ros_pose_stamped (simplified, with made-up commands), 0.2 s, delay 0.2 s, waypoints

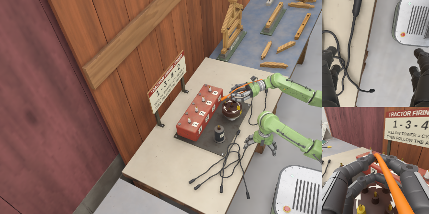R 558 -85 185, 80 60 -6, 60 -80 3, 1, tips 19 -8 148, 18 9 148, -18 5 144, -18 -5 144. L 357 137 65, 9 -8 -99, -99 -6 -8, 126, tips 18 74 147, 18 -74 147, -18 -74 147, -18 74 147. Base. Camera 271 1082 1423, 38 -57 -73, -90 -39 -16
right_pose: {position: {x: 0.5577, y: -0.0846, z: 0.1852}, orientation: {x: -0.688, y: -0.242, z: -0.652, w: 0.206}}
right_gripper: {position: 0.0008}
right_thumb: {thumb_x: 0.0186, thumb_y: -0.0076, thumb_z: 0.1481}
right_index: {index_x: 0.0184, index_y: 0.0091, index_z: 0.1478}
right_middle: {middle_x: -0.0184, middle_y: 0.0050, middle_z: 0.1438}
right_ring: {ring_x: -0.0184, ring_y: -0.0051, ring_z: 0.1435}
left_pose: {position: {x: 0.3570, y: 0.1369, z: 0.0647}, orientation: {x: -0.727, y: 0.684, z: -0.058, w: 0.001}}
left_gripper: {position: 0.1261}
left_thumb: {thumb_x: 0.0184, thumb_y: 0.0740, thumb_z: 0.1466}
left_index: {index_x: 0.0184, index_y: -0.0741, index_z: 0.1465}
left_middle: {middle_x: -0.0184, middle_y: -0.0741, middle_z: 0.1465}
left_ring: {ring_x: -0.0184, ring_y: 0.0741, ring_z: 0.1465}
base: {forward: 0.0000, left: 0.0000, turn_left: 0.000}

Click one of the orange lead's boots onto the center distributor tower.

right_pose: {position: {x: 0.5480, y: -0.1154, z: 0.1886}, orientation: {x: -0.712, y: -0.271, z: -0.613, w: 0.209}}
right_gripper: {position: 0.0005}
right_thumb: {thumb_x: 0.0186, thumb_y: 0.0214, thumb_z: 0.1301}
right_index: {index_x: 0.0184, index_y: -0.0299, index_z: 0.1218}
right_middle: {middle_x: -0.0184, middle_y: -0.0220, middle_z: 0.1267}
right_ring: {ring_x: -0.0184, ring_y: 0.0220, ring_z: 0.1265}
left_pose: {position: {x: 0.3569, y: 0.1363, z: 0.0642}, orientation: {x: -0.727, y: 0.684, z: -0.059, w: 0.001}}
base: {forward: 0.0003, left: 0.0000, turn_left: 0.000}
